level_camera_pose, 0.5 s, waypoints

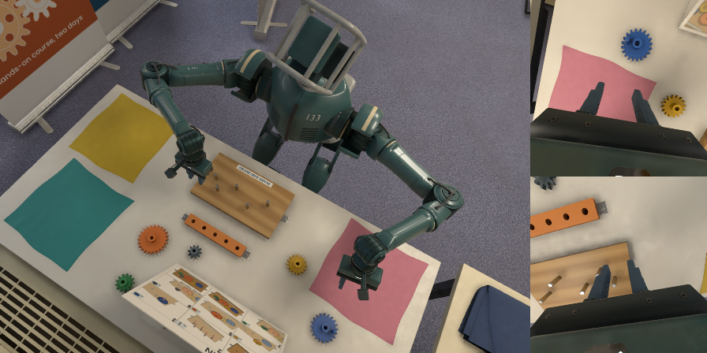R -171 1042 483, -3 100 -7, -86 1 51, 31. L 313 1020 128, 1 94 -33, -90 15 40, 50. Base. Camera 1955, 5 90 43, 100 -6 0
R457761371497600493414501551031 L578755282501594467410515540050 B500500500

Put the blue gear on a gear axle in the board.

R445761358489597479414501551034 L572757274511590458401512501050
